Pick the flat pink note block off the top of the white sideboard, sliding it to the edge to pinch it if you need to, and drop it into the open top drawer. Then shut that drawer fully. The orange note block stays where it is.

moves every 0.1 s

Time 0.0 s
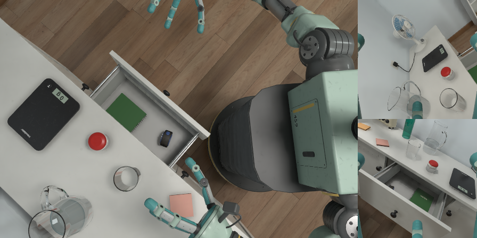C583 R493673344467524409409516537142t500418647i571541647m429541647e565707393 L491639231423515562563526573142t500582647i571459647m429459647e545668137

R501499499t500501500i499500500m501500500 L501499499
R501499495501500500500t500509500i492496500m508496500
R501501488502500501500t500512500i490494500m510494500
R500504474504500502500t500511500i491494500m509494500
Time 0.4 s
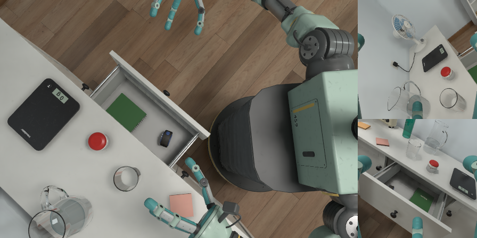C583 R493674342467525409409515538127t500429647i562536647m438536647e564707393 L491639231423515562563526573142t500582647i571459647m429459647e545668137

R500508459506499503500t500507499i491495499m509495499
R500511447507498504500t500506500i491495500m509495500e483512485
R499512440508498504500t500505500i497498500m503498500e479512483
R499513438509497504500t500506500i496498500m504498500e475510482
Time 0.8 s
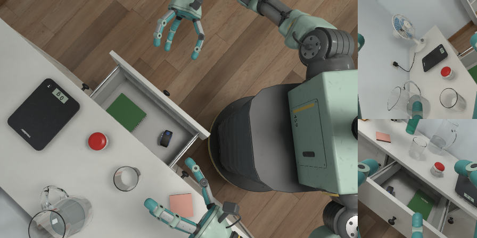C583 R493678324467531411407508537110t500436647i554531647m446531647e560711389 L491639231423515562563526573142t500582647i571459647m429459647e545668137

R499513437509497504500t500498500i495497500m505497500e473507481
R500513437509496505500t500509501i480489499m520489499e471506479
R500513438508496505500t500503500i499500500m501500500e469505477
R501514438508495505500t500509500i494497500m506497500e467505474
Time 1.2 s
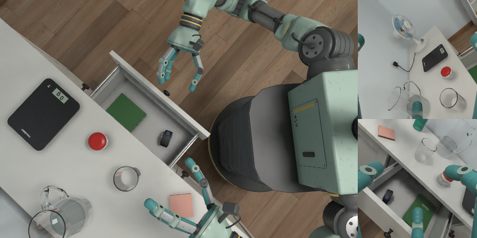C583 R493684301470539413405499533091t500442647i544526647m456526647e550713381 L491639231423515562563526573142t500582647i571459647m429459647e545668137

R501515438508494505500t500499499i509505500m491505500e465504471
R501515438508494506500e465503467
R501515438508493506500e465502464
R501515439508492506500e466501462
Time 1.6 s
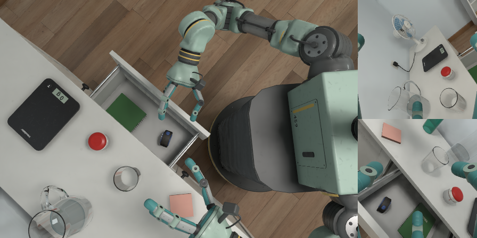C583 R493690279474546415404489524101t500441646i550529647m450529647e538714370 L491639231423515562563526573142t500582647i571459647m429459647e545668137

R501516439508491506500e467500460
R502516439507491506500e470500458
R502516439507490506500e472500456
R502516439506489507500e475500455
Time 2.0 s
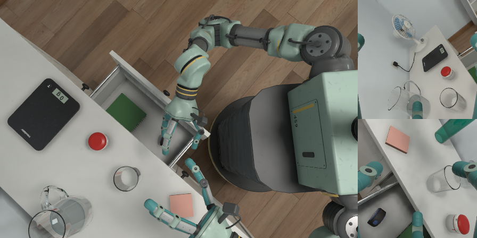C583 R494697257480552417403481511102t500441646i551530647m449530647e527714355 L491639231423515562563526573142t500582647i571459647m429459647e545668137

R503517440506488507500e477499454
R503518440506488507500e480499454
R504518440506487507500e483498453
R504518440505486508500e485497453
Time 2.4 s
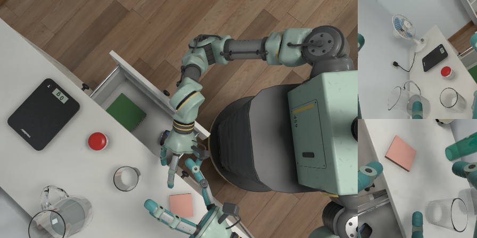C583 R495704235489556418404472494102t500441646i551530647m449530647e519713338 L491639231423515562563526573142t500582647i571459647m429459647e545668137

R504519441504484508500e488496453
R504519443503483508500e489494455
R505518445503483508500e488487460
R505515454502486508500e490487467
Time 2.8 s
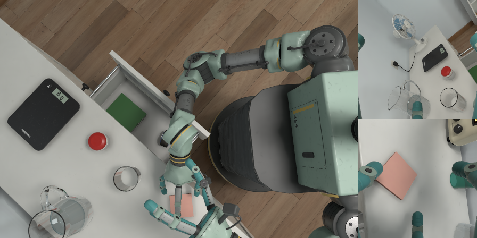C583 R497711214500559420411463473102t500441646i551530647m449530647e515711322 L491639231423515562563526573142t500582647i571459647m429459647e545668137

R504511468501490506500
R502505483500494503500
R502501493
hold
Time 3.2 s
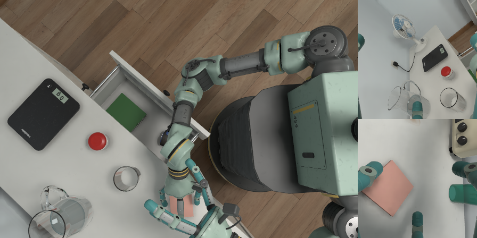C583 R498713207504560420415460466102t500441646i551530647m449530647e514708315 L491639231423515562563526573142t500582647i571459647m429459647e545668137

hold
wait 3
R501497502
hold
R501497502
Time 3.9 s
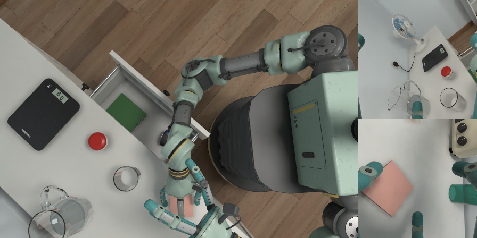C583 R498713207504560420415460466102t500441646i551530647m449530647e514708315 L491639231423515562563526573142t500582647i571459647m429459647e545668137

hold
hold
R501501500
R501504499
R502509496e500501498
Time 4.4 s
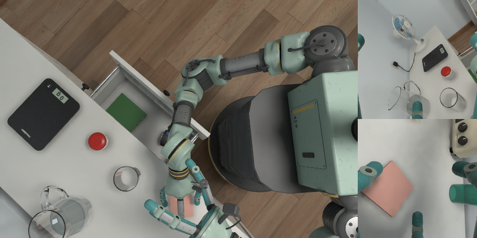C583 R498714207504560420415460467102t500441646i551530647m449530647e514709315 L491639231423515562563526573142t500582647i571459647m429459647e545668137

R501514494e499499499
R501517494
R501518495
R501517497
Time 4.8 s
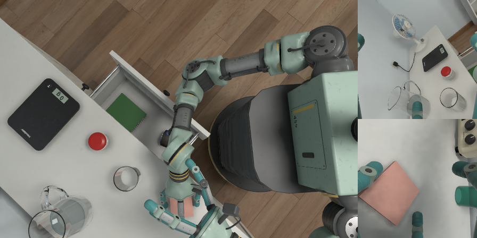C583 R498721205504560420415460466102t500441646i551530647m449530647e514709315 L491639231423515562563526573142t500582647i571459647m429459647e545668137

R501515499t500507500i497498500m503498500
R501510500i491495500m509495500
R501506501
R501502501t500501500i496497500m504497500
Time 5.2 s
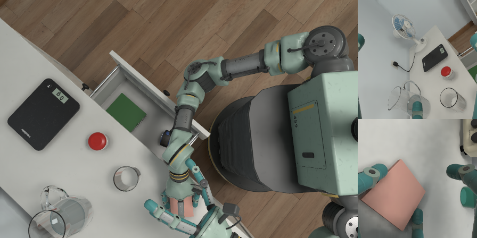C583 R498724204504560420415460467087t500448646i544525647m456526647e516712315 L491639231423515562563526573142t500582647i571459647m429459647e545668137

R501501501t500495500m500499500
R501501501t500499500i496498499m504497499
R501502501t500503500i491495499m509494499
Rt500506500i489494499m512492499
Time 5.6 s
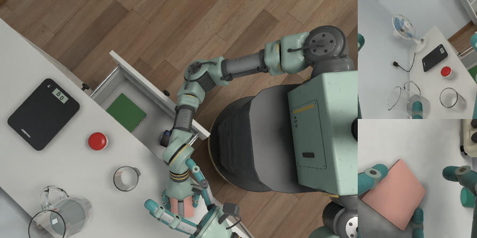C583 R498725204504559420414460467081t500449646i538522646m458526646e516712315 L491639231423515562563526573142t500582647i571459647m429459647e545668137

R501502502t500505500m510493499
R501502504t500509500i492495499m511490499
R500502508501501501500t500507500i498498500m507490499
R499501515501503501500t500504500i501501500m504491499
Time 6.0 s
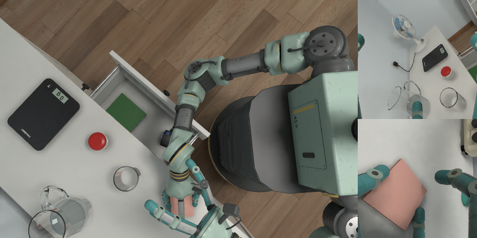C583 R498725205503560420414461467073t500450647i531517645m460527647e516712316 L491639231423515562563526573142t500582647i571459647m429459647e545668137

R498500523501504501500t500502500i504503501
R499499531501506501500i505503501m503492500
R499498535501506501500t500501500m504493500e506506529
R499497534501506501500t500501500i503502500m504494500
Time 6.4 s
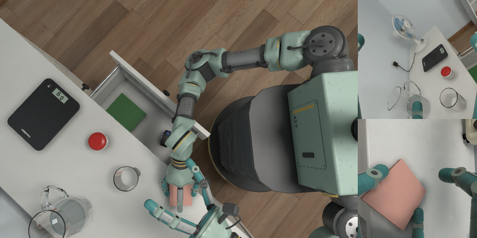C583 R497724214498560420412461472078t500449647i535520646m458526647e517713324 L491639231423515562563526573142t500582647i571459647m429459647e545668137

R499497530500505501500m504495500
R500497522500504500500i502501500
R500497514500503500500i501500500
R501497507t500506500i498498500m506494499
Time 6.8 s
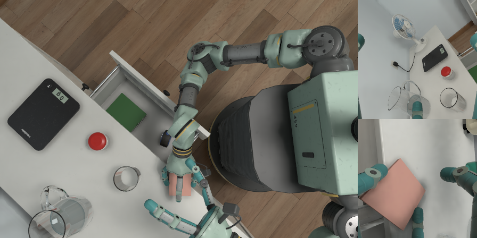C583 R496724223493561421411461477080t500448647i537521646m458525647e518714332 L491639231423515562563526573142t500582647i571459647m429459647e545668137

Rt500507500i496498500m507493499
hold
Rt500505499i499499499m505493499
R501499501t500504500i501500500m504493500
Rt500502500m503496500
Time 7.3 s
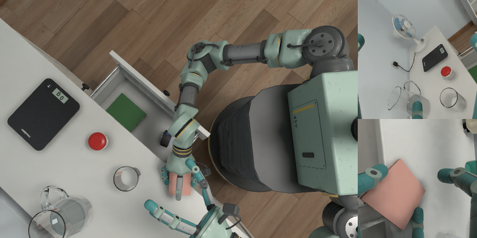C583 R496724223493561421411460477077t500448647i534519646m458525647e518714332 L491639231423515562563526573142t500582647i571459647m429459647e545668137

R501498501t500501500i500501500m501499500
R501497500t500500501m500501500
R501496500t500499500i501501500m498501500
R501495499t500497500i503502500m497502500
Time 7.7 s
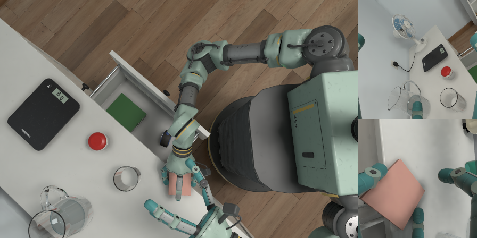C583 R496723223493561421411460477079t500447647i534520646m458526647e518714332 L491639231423515562563526573142t500582647i571459647m429459647e545668137

R501493500500501499500t500494500i509505501m494503500
R502490501499502497500t500496500i513507501
R504486505498505493500t500499499i511506500
R506483510497508489500t500506500i495497500m503497500
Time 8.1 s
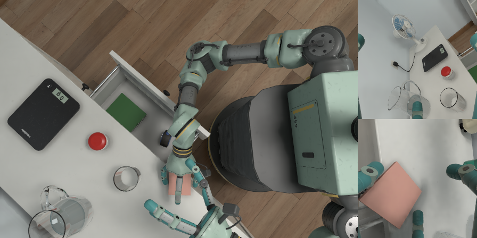C583 R497721223494560421409464480095t500443647i546527647m452529647e518713332 L491639231423515562563526573142t500582647i571459647m429459647e545668137

R508485515497511485500t500513500i490494500m509494500
R511491519497512483500t500513500i490494500m509494500
R512496521496513482500t500511500i490494500m510494500e515515513
R513499523496513481500t500512500i490494500m510494500e518518514
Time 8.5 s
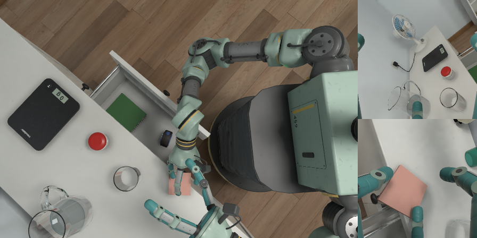C583 R500717229494559419402482494070t500457647i535520647m461523647e520715336 L491639231423515562563526573142t500582647i571459647m429459647e545668137

R513501521496512481500t500511500i495497500m511494500
R512503519496512481500t500506500i496498500m505497500
R509506515496512481500m502499499
R506509511496512481500t500504499i493496498m505497498
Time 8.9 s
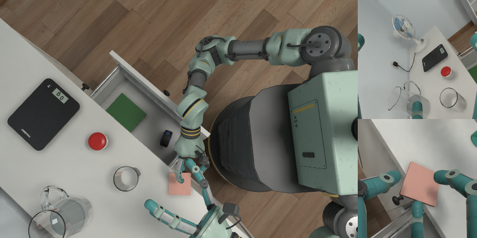C583 R503718236495556418401506510052t500466647i529517647m470518647e527722340 L491639231423515562563526573142t500582647i571459647m429459647e545668137

R504514507496512481500t500502500i499499500m502498500
R503517504496512481500t500501500
R502518502496512482500
R501517501497510483500
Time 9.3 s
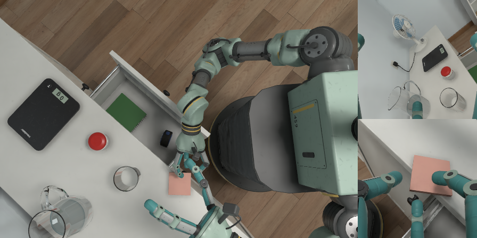C583 R504724237496554416407530524048t500468647i527516647m472516647e534728341 L491639231423515562563526573142t500582647i571459647m429459647e545668137

R501514500498508487500
R501509500498506491500e511511494
R501504500499503495500
hold
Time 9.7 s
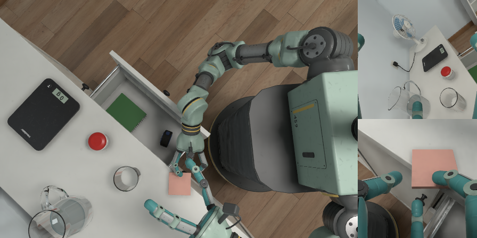C583 R505728237496552415415542530048t500468647i527516647m472516647e538732339 L491639231423515562563526573142t500582647i571459647m429459647e545668137

hold
hold
R500499499
R499499497
R497499493
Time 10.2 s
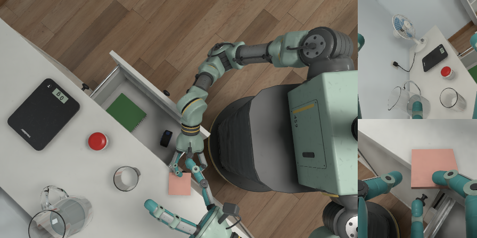C583 R504728237496553415415543530048t500468647i527516647m472516647e538732339 L491639231423515562563526573142t500582647i571459647m429459647e545668137

R496499489
R495499486
R495499486t500504500i496498500m504498500
R496499489t500505500i495497500m505497500
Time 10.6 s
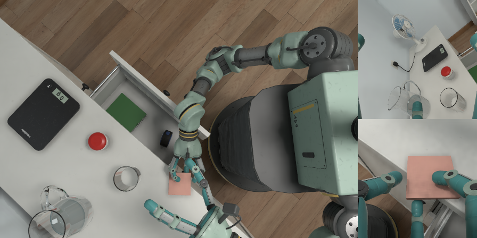C583 R502729232496553415415543530046t500469647i527515647m473516647e536732335 L491639231423515562563526573142t500582647i571459647m429459647e545668137

R498498492t500505500i495497500m505497500
R499498497t500505500i495497500m505497500
Rt500505500i495497500m505497500
Rt500505500i495497500m505497500
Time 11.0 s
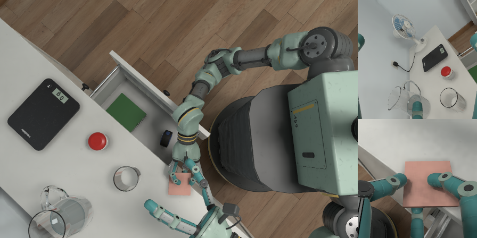C583 R501729230496553415415543530032t500476647i520512647m479512647e535731333 L491639231423515562563526573142t500582647i571459647m429459647e545668137

R501498501t500505500i495497500m506497500
Rt500505500i495497500m506497500
Rt500505500i495497499m506497499
R501498501t500505500i495497499m506497499
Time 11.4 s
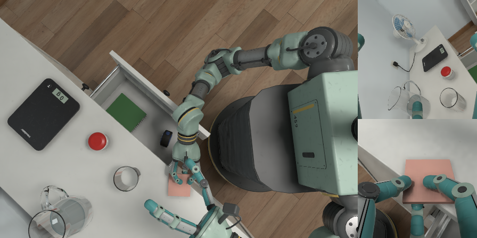C583 R501728230496553415415543530019t500482647i515508647m484509647e535731333 L491639231423515562563526573142t500582647i571459647m429459647e545668137

Rt500505500i494497499m501499499
R501498501t500505500
Rt500506500i494498500
Rt500506500i494498500m502499499
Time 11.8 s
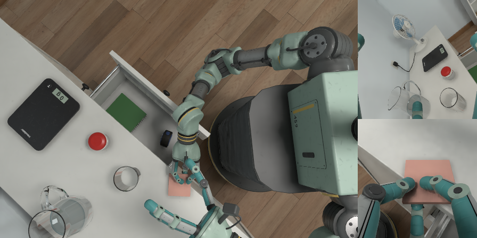C583 R501728230496553415415543530013t500488647i511505647m483509648e535731333 L491639231423515562563526573142t500582647i571459647m429459647e545668137

R501498501t500506499i494498499
Rt500507499i493497499
Rt500508495i489495493m513493493
Rt500515491i480490486m523487487
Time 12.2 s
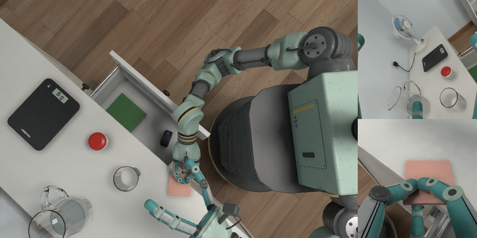C583 R501728230496553415415543530008t500493647i508503647m482510648e534731333 L491639231423515562563526573142t500582647i571459647m429459647e545668137

R501498501t500520486i474486478m530482480
R501496501m529483480
R500494501t500520487m529483480
R500488500
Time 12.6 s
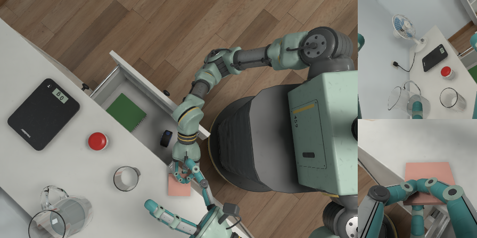C583 R501727230496552415415543530005t500494646i506502645m485510647e534731333 L491639231423515562563526573142t500582647i571459647m429459647e545668137

R499483499
R499478499e488491494
R499477499m525484482
R500481499m524484483
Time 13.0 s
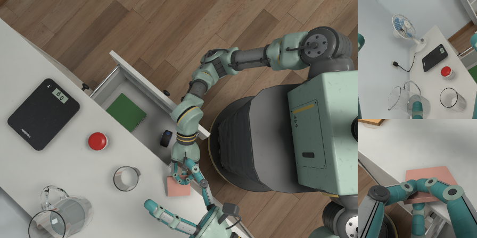C583 R501720229496553415415543530003t500494646i506502645m488509645e530728331 L491639231423515562563526573142t500582647i571459647m429459647e545668137

R501486500
hold
R501496501
hold
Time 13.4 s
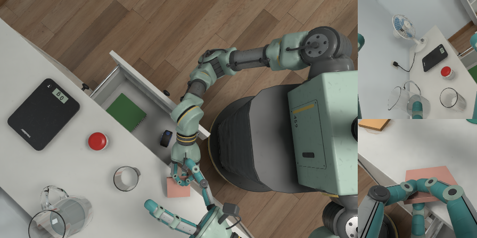C583 R501717229496553415415543530003t500494646i506502645m488509645e528726330 L491639231423515562563526573142t500582647i571459647m429459647e545668137

hold
R497496506500503501500
R493493513502506501500
R486489525504511501500
R480485534506515501500
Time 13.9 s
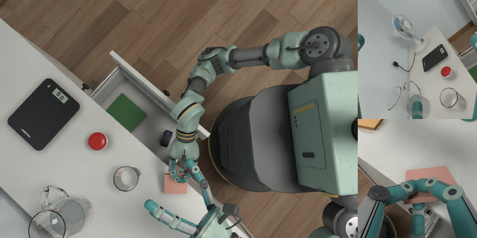C583 R498716233490555417417541537003t500494646i506502645m488509645e528725333 L491639231423515562563526573142t500582647i571459647m429459647e545668137

R475482541507518501500e490481524
R473480544508520501500e488477524
R473480546509521500500e487475524
R472480546509521499500e485467528
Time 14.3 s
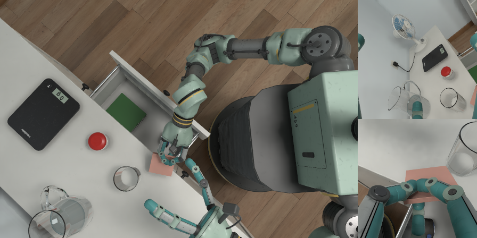C583 R487710248471562427428536559003t500494646i506502645m488509645e524717342 L491639231423515562563526573142t500582647i571459647m429459647e545668137

R473482544508521499500e485460532
R474484542508521499500e486455534
R477489539507521499500e489456531
R478491536507521499500e490457526
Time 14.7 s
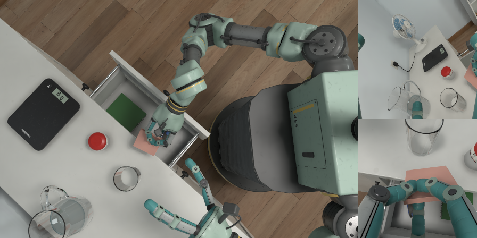C583 R477705263455569443446530579003t500494646i506502645m488509645e518702353 L491639231423515562563526573142t500582647i571459647m429459647e545668137

R480494533506522499500e492459522
R481496530506522499500e492460516
R484499528505522498500e493463511
R485502526505522498500e493466508
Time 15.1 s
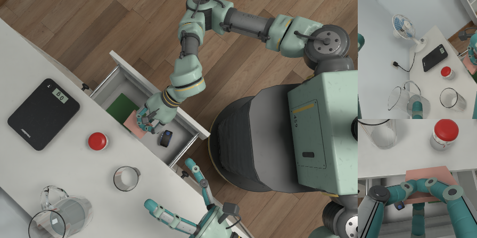C583 R469704275443573462470524592003t500494646i506502645m488509645e516688360 L491639231423515562563526573142t500582647i571459647m429459647e545668137

R486505524505522499500e492462504
R488507521505522499500e491455502
R489508519504522499500e491453499
R490510518504522499500e491456494
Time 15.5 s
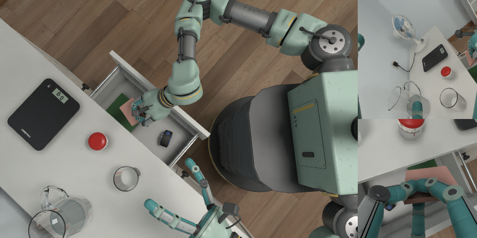C583 R464707283437576483496519598003t500494646i506502645m488509645e513673361 L491639231423515562563526573142t500582647i571459647m429459647e545668137

R491513517504522498500e490462487
R492515515504522498500e489468482 Le500500500
R492520515504522498500e489478478
R493524514503522499500e489486475
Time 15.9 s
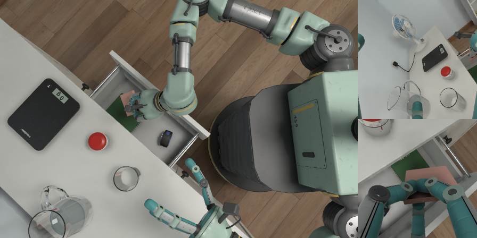C583 R460713289437577504523514596003t500494646i506502645m488509645e509661356 L491639231423515562563526573142t500582647i571459647m429459647e545668137

R494529513503522498500e489491474
R495536511503522498500e488498469
R496545509502521498500e488502466
R497553506502520498500e488509463
